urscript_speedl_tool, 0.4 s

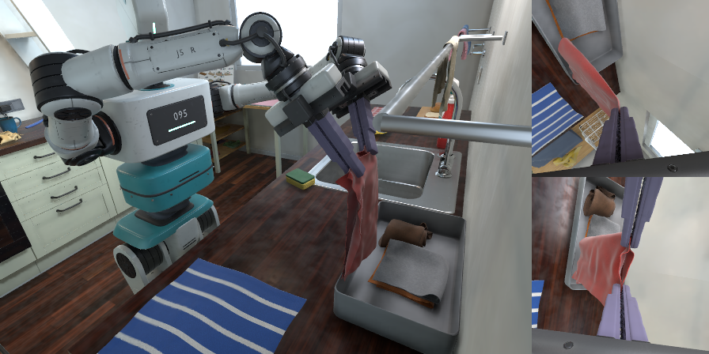R 136 227 474, 57 81 -14, 70 -57 -43, 3. L 181 221 549, 0 61 -79, 71 -56 -43, 3. Base. Camera 1444, -3 44 90, 100 6 0

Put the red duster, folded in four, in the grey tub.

speedl(in_tool([-0.012, -0.021, 0.066, -0.03, 0.00, -0.01]), a=5) # right
rq_move(255) # right
speedl(in_tool([0.046, -0.017, 0.050, -0.03, 0.02, 0.03]), a=5) # left
rq_move(255) # left
set_base([0.000, 0.000, 0.000])
